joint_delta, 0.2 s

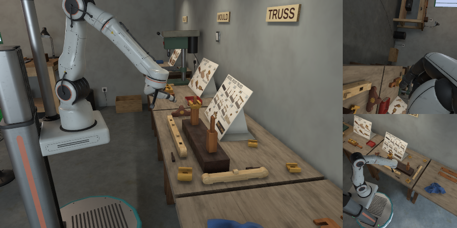R joints 39 9 127 -91 -98 4, 498 -52 218, 74 35 -57, -43 90 0, 51, tips 21 17 176, 21 116 178, 9 62 105, -14 57 94, -30 55 84. Torso joints 505. Base. Camera 42 -1164 592, 37 86 -36, 91 -41 -2

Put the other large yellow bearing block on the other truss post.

R573492527493516481501t500500500i500500500m500500500r500500500l500500500 B500500500
